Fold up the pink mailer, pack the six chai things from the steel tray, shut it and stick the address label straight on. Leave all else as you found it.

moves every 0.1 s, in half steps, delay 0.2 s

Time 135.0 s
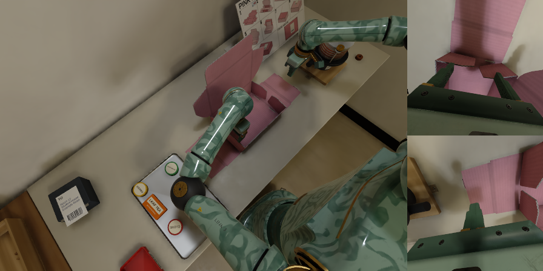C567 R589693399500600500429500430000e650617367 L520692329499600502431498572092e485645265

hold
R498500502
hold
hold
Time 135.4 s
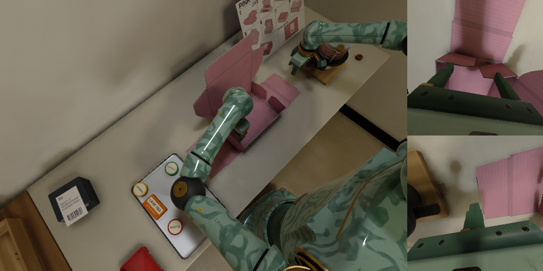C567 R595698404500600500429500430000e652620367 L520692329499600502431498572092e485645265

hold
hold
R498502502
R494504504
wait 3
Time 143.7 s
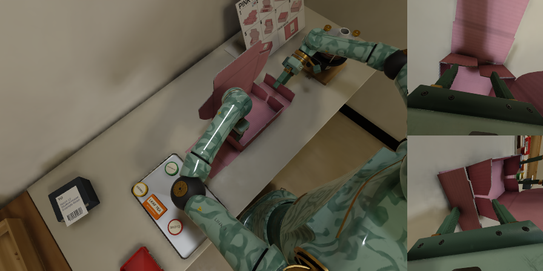C567 R572696382445566448453424455075e653641363 L520693328500600500430500571074e486645265

R481476483
hold
hold
hold
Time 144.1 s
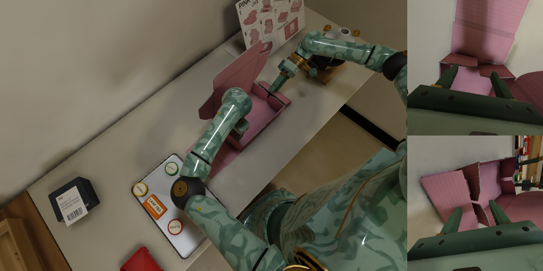C567 R567693377446567449452426453062e653641363 L520693328500600500430500571074e485645265

hold
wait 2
R511474513509500490487 L500522494500500500503
R527448527519500479472
R538438540525500473500
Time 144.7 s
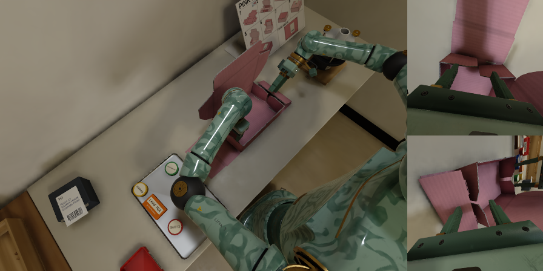C567 R566693377446567449452426453062e653641363 L520693328500600500430500571074e485645265

R546452546525500473484
R555468555523500475500
R561486559521500477488
R563500561519500479500 L502524494500500502503
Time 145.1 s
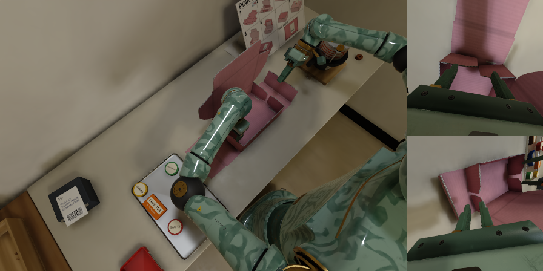C567 R574683384459582461441443443018e656632365 L520693328501600501430500571076e485645265

R559512559519500479495
R544538542515500483500
R527564525511498489500
R511580513508498492500
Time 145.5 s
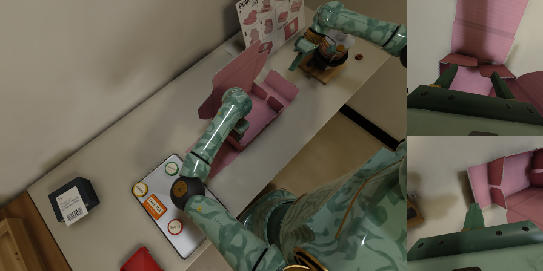C567 R587682396472592473433461436000e657628365 L520693328500600501430500572077e485645265

R504576504506500494500 L500524494
R487546485
R470512470500500502500
R460494464e492496504
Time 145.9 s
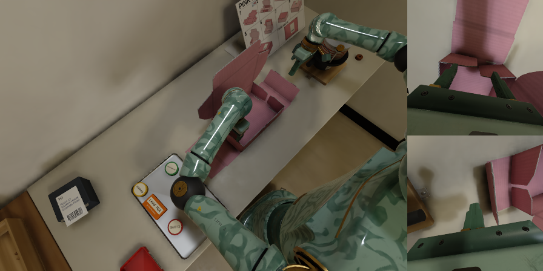C567 R590696400479595479432470434000e656633364 L520693328500600500430500572077e485645265

R460490464496500504524e492492504
R464482468492502508500
R471476472485500513540
R481482483479500523530
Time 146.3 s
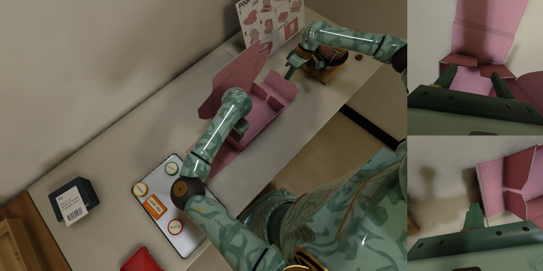C567 R583697393477595478432468434000e655633365 L520693328500600500430500572077e485645265

R487492489472500529527 L502524494
R485502487470500532500 L502524494
R477506479470500532508
R471512472470502528500
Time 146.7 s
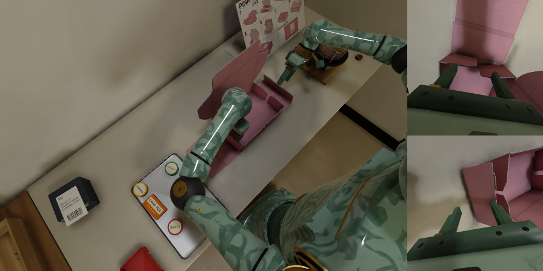C567 R579694389464587465438450440067e655635364 L520693328500600500430500572077e485645265

R470514470475502525500
R466514468483500517500
R464510466491500510487
R466492468500500502500
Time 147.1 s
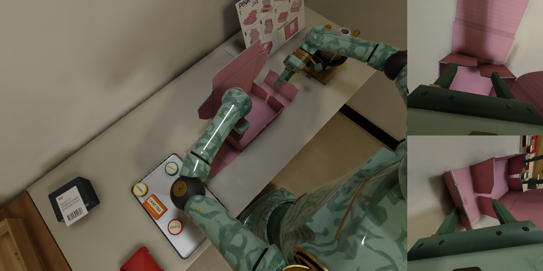C567 R574696384447568449450427453075e654642363 L520693328500600500430500572077e485645265

R471474472504500496500
R483476483
hold
R498500498500500500500
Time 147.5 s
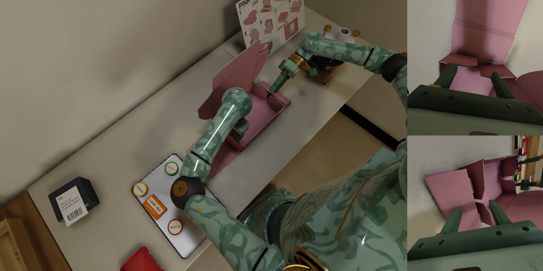C567 R567694378446566448452425454062e653642363 L520693328500600500430500572077e485645265

hold
hold
hold
hold
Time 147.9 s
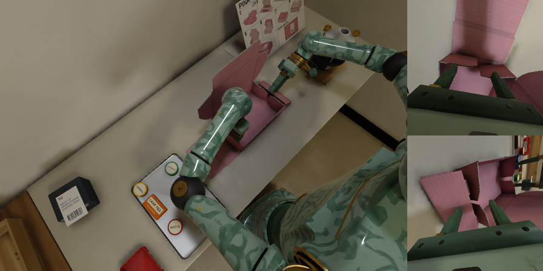C567 R567693377446567449452426453062e653642363 L520693328500600500430500572077e485645265

R492490496508500492537
R486484491517498481540
R492496494528498469540
R504520504534500464512
R511536511538500462500e477474511
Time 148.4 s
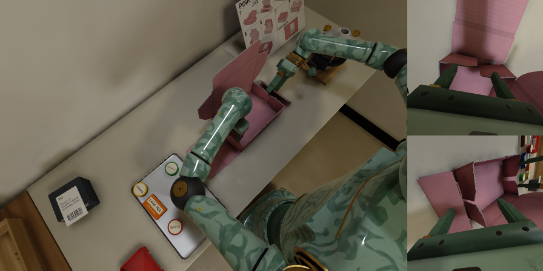C567 R565691376453576454446435447107e653639364 L520693328500600500430500571077e485645265

R513548513538500460500
R511556513538500460500
R507556510534500466500
R504538506521498479500
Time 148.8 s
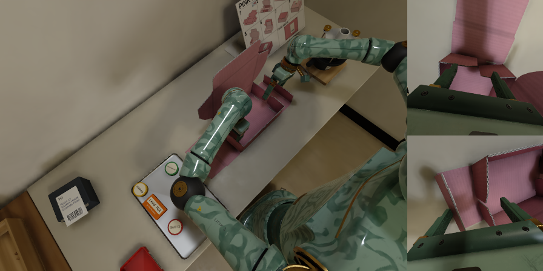C567 R568699378478595478431469434110e648634366 L520693328500600500430500571077e485645265

hold
hold
hold
hold
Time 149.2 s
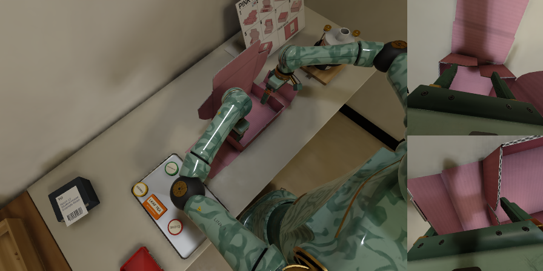C567 R568706379490599491429486431110e642635367 L520693328500600500430500571077e485645265

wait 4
R500500498
R502500498
hold
R500500500
hold
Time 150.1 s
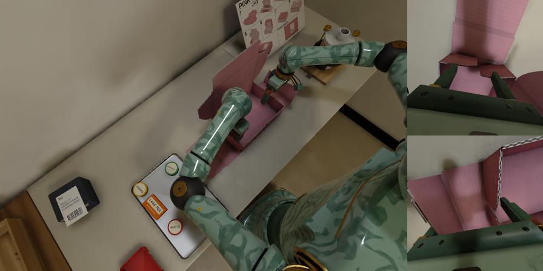C567 R569706379490599490429486431110e642635367 L520693328500600500430500571077e485645265

hold
R498508500502500498500
R496514498504500496500
R496520498504500494500
R494518498504500494500
R490510493
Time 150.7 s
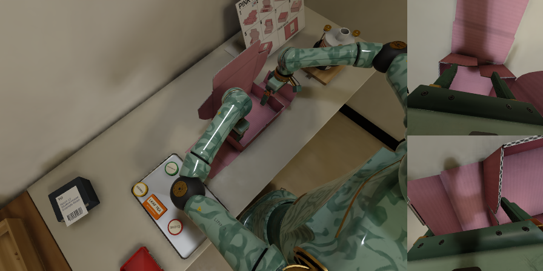C567 R568707378492599492429488431110e642635367 L520693328500600500430500572077e485645265

R485504485
R485502487
R487498487498500502500
R492494492 L500524496500498500500
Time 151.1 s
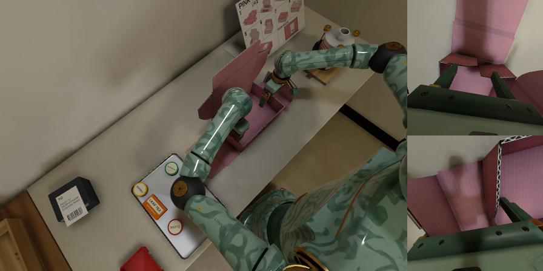C567 R567709378495600495428493431110e639636367 L520693328500600500430500572077e485645265

R494488494
R490476491494500506500
R489464489491500510500
R487458487487500513500
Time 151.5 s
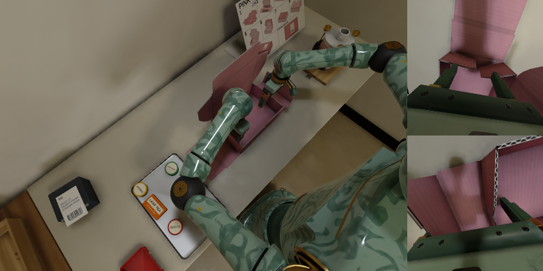C567 R567707377495600495429492430110e638635367 L520693328500600500430500572077e485645265

R485456485485500515500 L498522496
R483456485481500519500
R481456483477500523500
R479460481473502527500
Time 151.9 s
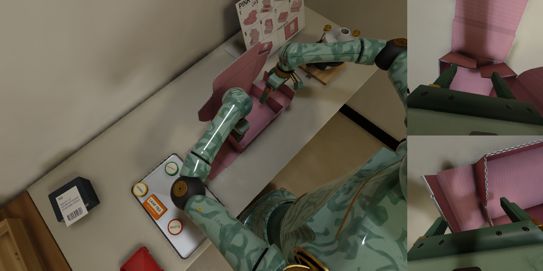C567 R565699376486598487430481431110e642633367 L520693328501600500430501572079e485645265

R479464481473502527500
R481478483481500519500
R487494487
R490504491494500506500
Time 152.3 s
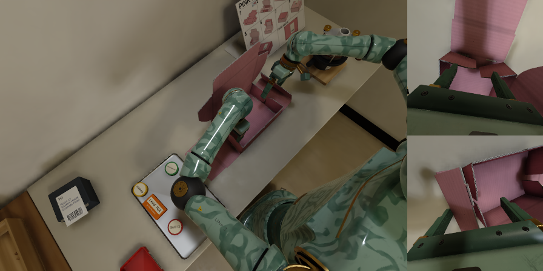C567 R563690374471592473434460436110e647632367 L520693328500600500430500572077e485645265

hold
R490506491
hold
hold
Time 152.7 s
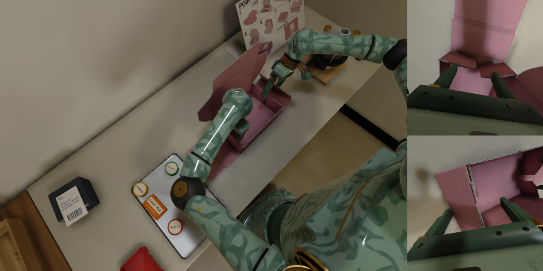C567 R563689374470591472434459437110e647632366 L520693328500600500430500572077e485645265

hold
R485496485496498504500
R477486477496496504500
R473482473
R475486477494498506500
R496494498492498508500
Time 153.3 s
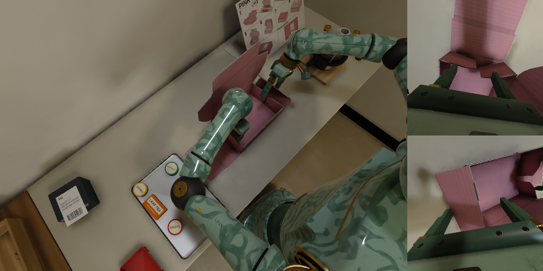C567 R561688372471591472435459436110e646632367 L520693328500600500430500572077e485645265

R521504521487500511500
R532516534487500513500
R534526534487500513500
R528536530489500511500
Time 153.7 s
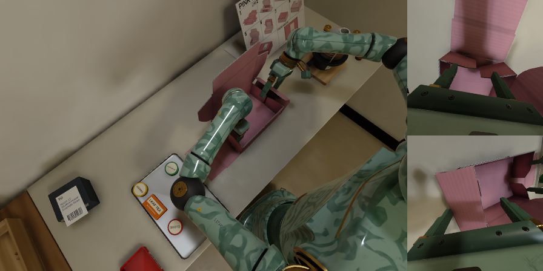C567 R561686371468589468437454438110e647632367 L520693328501600501430500572077e485645265

R523544525489500511500
R517550519489500509500
R511552511489500509500
R504534504
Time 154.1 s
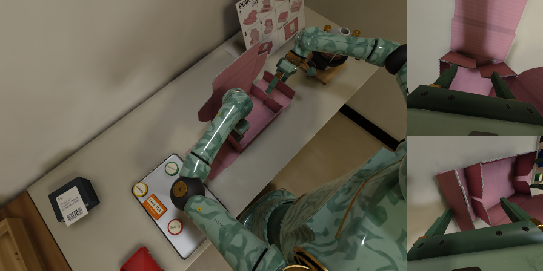C567 R567693378460583460442444442110e652637365 L520693328500600501430500572077e485645265

hold
hold
hold
hold
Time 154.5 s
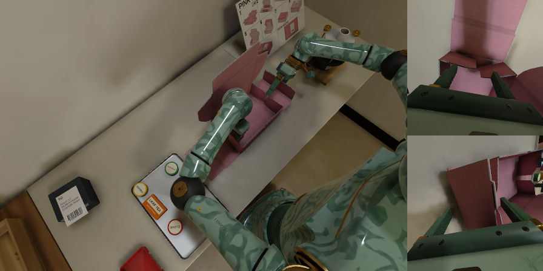C567 R569700379456579456444438444110e651641364 L520693328500600501430500572077e485645265

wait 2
R487488487494500506500 L498522494
R473474475489500511500 L496522492498500502503
R471464472487500513500e500494502 L495522490
R475458479487500511500 L495522490
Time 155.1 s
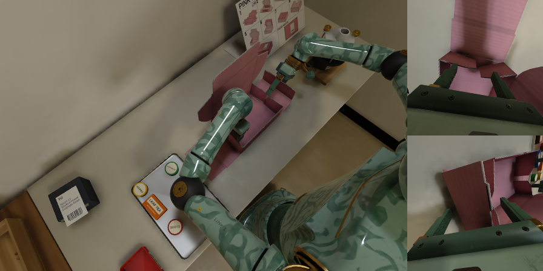C567 R567698378454576454446435446110e652641364 L520693328500600501430500571077e485645265

R477454481489500509500 L495524488500498500500
R475458477489500509500 L495524488
R471464472491500510500 L495524490
R469472472494500508477 L496524492498500502503
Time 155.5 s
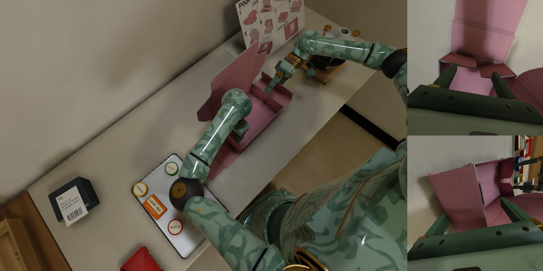C567 R563689373449569449451427451110e652640364 L520693327501600501430500571079e485645264

R479490483
R492508496498500502460
R504520504498500500477
R506520506
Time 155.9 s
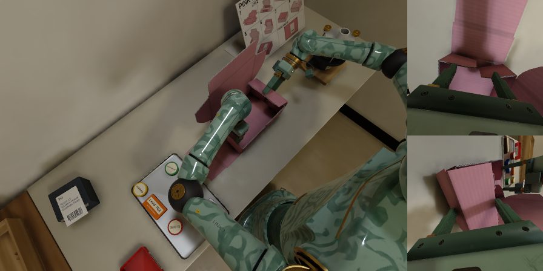C567 R558685368446565447454424454073e651640364 L519693326500600500430500571080e484645263

R502514504
hold
hold
hold
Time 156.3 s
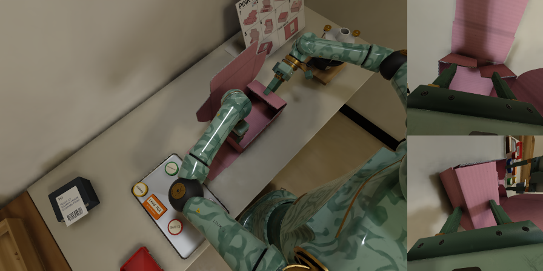C567 R559689370446565446454424454064e651641364 L519693327501600500430500571080e484645264

hold
R492510496515500487496
R488518491529502476500 L498524496
R485518489538504472500
R488518493539506474500 L498524496
R488518495543508476500
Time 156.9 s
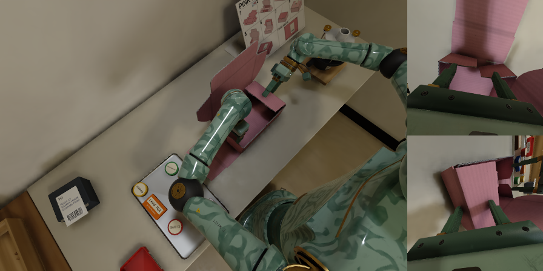C567 R558690369452574453448433447060e650639365 L520693327501600500430500571081e484645264

R488518499543508482495 L500526496
R490518501545508486500
R490522503547508490492
R492528506546506492500
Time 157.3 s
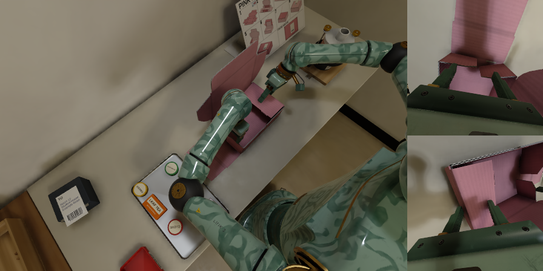C567 R556694368464591481435461434056e647634366 L520693327500600500430500571081e484645264

R494534506546504494490
R499544514544502494490e478514499
R505550516540502496480
R507532516528502497500 L500524496
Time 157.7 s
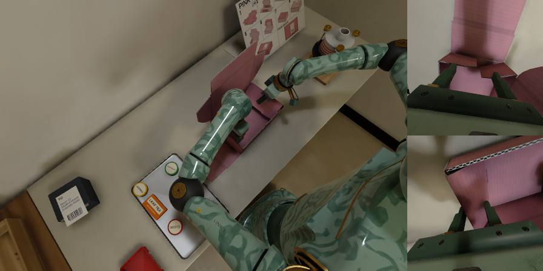C567 R556698370470594516430490429040e643634367 L520693327500600500430500571081e485645264

R506524506510500499490
R506518506502500498487
R506516504
hold
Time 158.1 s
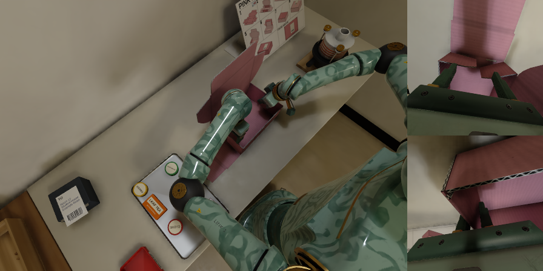C567 R557703373471589534430505429018e641636366 L520693327500600500430500571081e485645264

R504514502
R502522502502502494496
R502528502
R502536502
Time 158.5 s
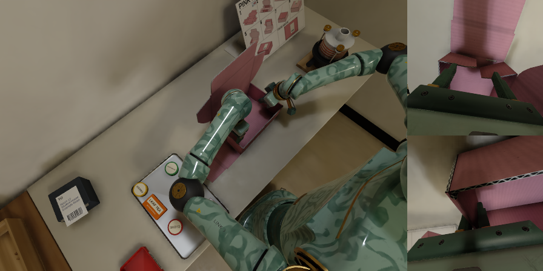C567 R557703373470589534431504428012e642636366 L520693327500600500430500571081e485645264

R502542500
R502544500
R502542500
hold
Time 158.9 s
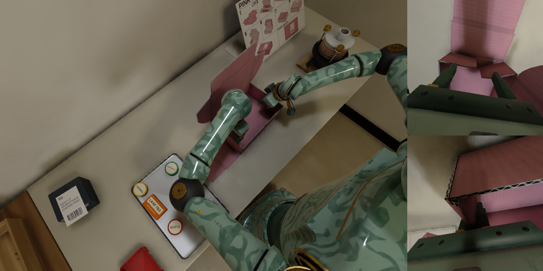C567 R557705373470589533431504428011e642637366 L520693327500600500430500571081e485645264

R502536500
hold
hold
hold
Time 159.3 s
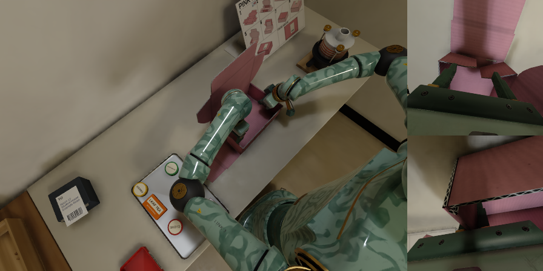C567 R557706373470590533431504428011e642638366 L520693327500600500430500571081e485645264

hold
hold
hold
hold
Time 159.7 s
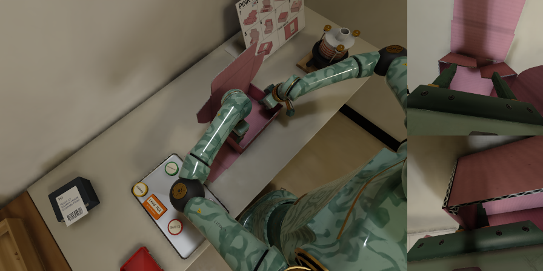C567 R557707373471590533431504428011e642638366 L520693327500600500430500571081e485645264

hold
R502532502504504496503
hold
R500530502504504496506
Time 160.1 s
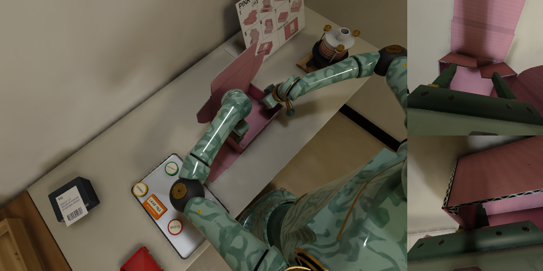C567 R557707373471590533431504428011e642638366 L520693327500600500430500571081e485645264

R500528502
hold
R498526502506502500500
R498524502
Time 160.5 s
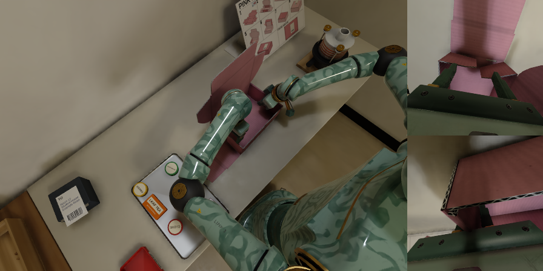C567 R557707373473591532430505428020e641638366 L520693327500600500430500571081e485645264

R498520502
R498516502
R498514502
hold
hold
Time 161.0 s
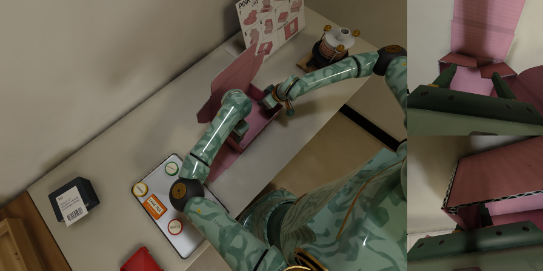C567 R557707373473590533431505428020e641638366 L520693327500600500430500571081e485645264

R498516502504502500492
R498514500504502500487
R498512500
R500510502
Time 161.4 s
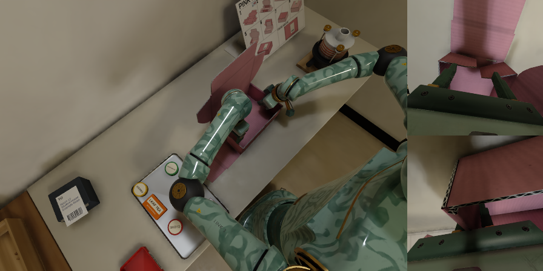C567 R557707373472590533431505428012e641638366 L520693327500600500430500571081e485645264

hold
R500510502506502496496
R500510502506504496504
hold
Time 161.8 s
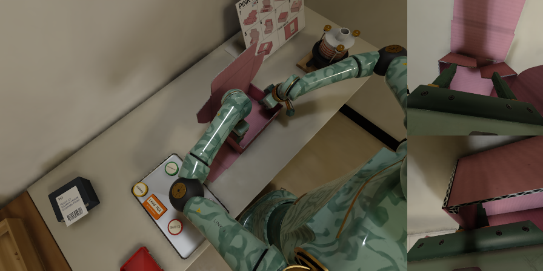C567 R557707373471590532431503428010e642638366 L520693327500600500430500571081e485645264

R500514502
R500520502
R500526502
R502530502
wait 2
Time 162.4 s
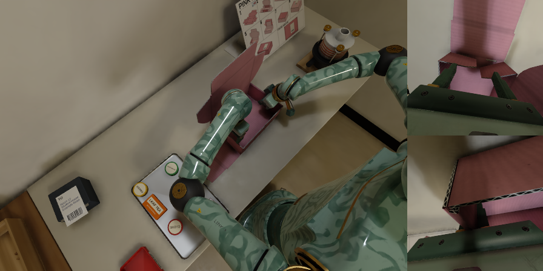C567 R557707373471590532431503428010e642638366 L520693327500600500430500571081e485645264

R502532502508504496510
R502532502508504496503
hold
R500528502506504498506
hold
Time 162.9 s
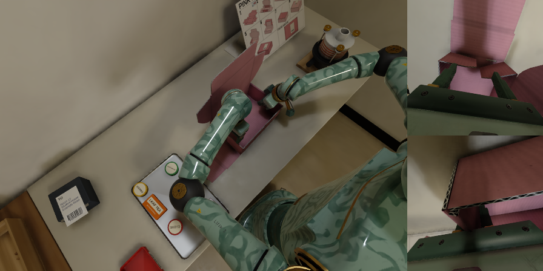C567 R557707373472590532431504428014e642638366 L520693327500600500430500571081e485645264

hold
hold
hold
hold
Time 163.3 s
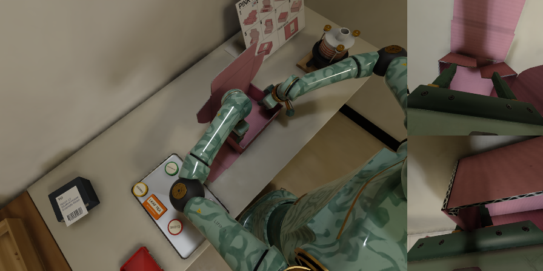C567 R557707373473591532431505428020e641638366 L520693327500600500430500571081e485645264

R498528502
R498530502
hold
hold
R498532502
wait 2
R498520502
R498510502506502500503
R498498502
R498492502
R498492502
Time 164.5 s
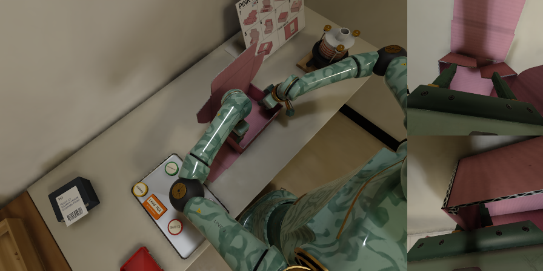C567 R558707373473591532431505428020e641638366 L520693327500600500430500571081e485645264

R500496504
hold
hold
hold
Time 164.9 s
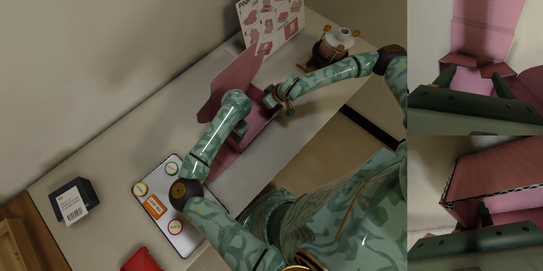C567 R557705373473590534430506429023e641638366 L519693327500600500430500571081e485645264

hold
hold
R500502504
hold
hold
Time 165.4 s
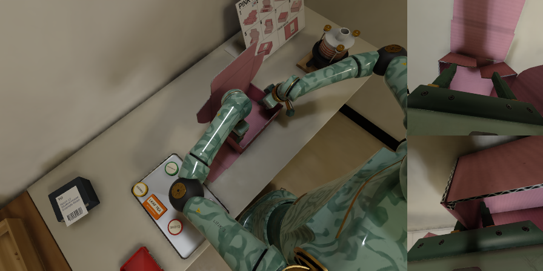C567 R557705373473590535430506429023e641638366 L519693327500600500430500571081e485645264

hold
R500510502
R500520502
R500524500
R502528500500500500494
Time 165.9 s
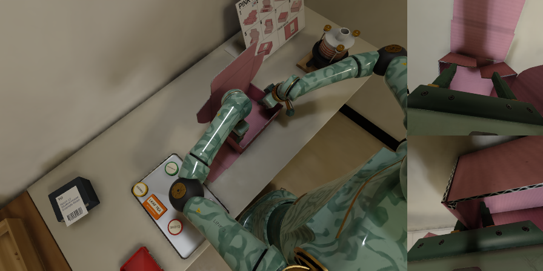C567 R557706374473590535430506429023e641638366 L519693327500600500430500571081e485645264

R502528500
hold
hold
R504526504502502500497
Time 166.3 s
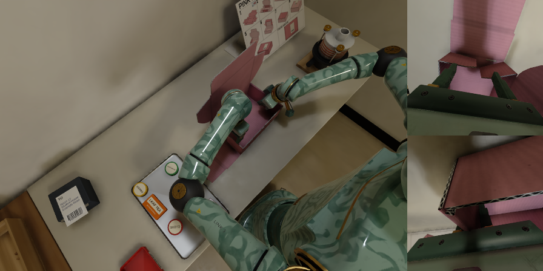C567 R557707373472590534430505429018e641639366 L519693327500600500430500571081e485645264

R502524504504502500500
R504524504504502498497
hold
R504524504506502498494
